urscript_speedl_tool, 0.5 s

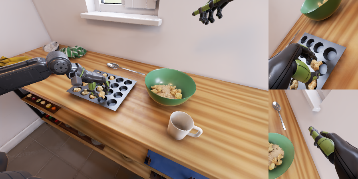R 288 102 460, 1 100 -1, -25 1 97, 0, tips 64 96 80, 23 81 105, 5 84 111, -13 78 105, -32 69 91. L -164 378 387, 0 100 -1, -79 0 -61, 26, tips 15 -26 124, 24 -69 125, 6 -66 124, -10 -43 56, -22 -41 51. Base. Head 15 42. Camera 436, 0 67 74, 100 0 0

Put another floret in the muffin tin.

speedl(in_tool([0.000, 0.000, 0.000, 0.00, 0.00, 0.00]), a=5) # right
rq_move(255) # right
set_thumb([0.000, 0.000, 0.000]) # right
set_index([0.000, 0.000, 0.000]) # right
set_middle([0.000, 0.000, 0.000]) # right
set_ring([0.000, 0.000, 0.000]) # right
set_little([0.000, 0.000, 0.000]) # right
speedl(in_tool([0.000, 0.000, 0.034, 0.00, 0.00, 0.00]), a=5) # left
rq_move(180) # left
set_thumb([-0.002, 0.027, 0.005]) # left
set_index([0.002, -0.018, 0.004]) # left
set_middle([0.000, -0.011, 0.002]) # left
set_ring([0.000, 0.000, 0.000]) # left
set_little([0.000, 0.000, 0.000]) # left
set_base([0.000, 0.000, 0.000])
set_head([0.00, 0.00])
